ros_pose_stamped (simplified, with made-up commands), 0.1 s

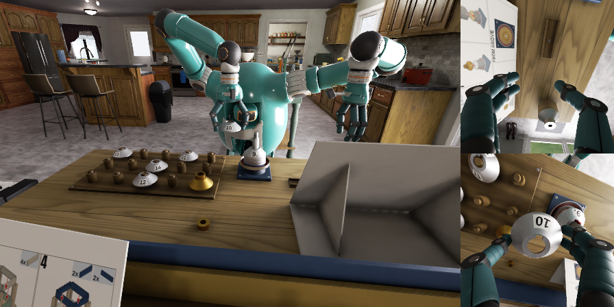R 412 28 185, 1 1 -100, -57 82 1, 77, tips 0 -49 146, 12 45 147, -12 45 147. L 415 398 204, 0 -1 -100, -95 -30 0, 57, tips 0 37 146, 12 -37 147, -12 -37 147. Base. Camera 1119 260 423, -86 -28 -42, -31 95 0
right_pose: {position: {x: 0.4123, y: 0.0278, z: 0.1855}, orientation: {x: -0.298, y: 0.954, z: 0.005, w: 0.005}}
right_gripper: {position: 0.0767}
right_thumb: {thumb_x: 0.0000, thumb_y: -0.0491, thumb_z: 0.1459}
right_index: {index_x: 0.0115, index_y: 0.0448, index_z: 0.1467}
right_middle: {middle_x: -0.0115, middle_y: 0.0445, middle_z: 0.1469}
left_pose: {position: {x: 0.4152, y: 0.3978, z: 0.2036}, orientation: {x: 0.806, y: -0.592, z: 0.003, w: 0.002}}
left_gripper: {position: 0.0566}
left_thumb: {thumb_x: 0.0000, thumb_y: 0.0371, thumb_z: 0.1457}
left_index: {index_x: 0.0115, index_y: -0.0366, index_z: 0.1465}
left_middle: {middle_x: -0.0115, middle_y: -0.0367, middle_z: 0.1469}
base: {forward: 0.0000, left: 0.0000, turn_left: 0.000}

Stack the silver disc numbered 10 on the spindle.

right_pose: {position: {x: 0.3886, y: 0.0763, z: 0.1907}, orientation: {x: -0.282, y: 0.959, z: 0.006, w: 0.007}}
right_gripper: {position: 0.0621}
right_thumb: {thumb_x: 0.0000, thumb_y: -0.0389, thumb_z: 0.1458}
right_index: {index_x: 0.0115, index_y: 0.0374, index_z: 0.1466}
right_middle: {middle_x: -0.0115, middle_y: 0.0373, middle_z: 0.1467}
left_pose: {position: {x: 0.4151, y: 0.3980, z: 0.2037}, orientation: {x: 0.806, y: -0.592, z: 0.003, w: 0.002}}
left_gripper: {position: 0.0565}
left_thumb: {thumb_x: 0.0000, thumb_y: 0.0373, thumb_z: 0.1457}
left_index: {index_x: 0.0115, index_y: -0.0360, index_z: 0.1465}
left_middle: {middle_x: -0.0115, middle_y: -0.0368, middle_z: 0.1469}
